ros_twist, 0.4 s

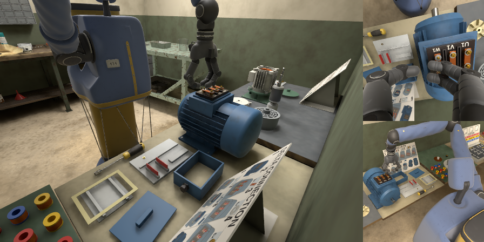R 679 99 285, 0 1 -100, 13 99 1, 15, tips 0 -20 159, 15 18 160, -15 18 160. Camera 1155 -418 534, -65 57 -51, 65 76 2

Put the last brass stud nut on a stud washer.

twist: {linear: {x: -0.055, y: -0.229, z: -0.054}, angular: {x: -0.01, y: 0.01, z: 0.27}}
gripper: {position: 0.016}
thumb: {thumb_x: 0.000, thumb_y: 0.000, thumb_z: 0.000}
index: {index_x: 0.000, index_y: 0.000, index_z: 0.000}
middle: {middle_x: 0.000, middle_y: 0.000, middle_z: 0.000}
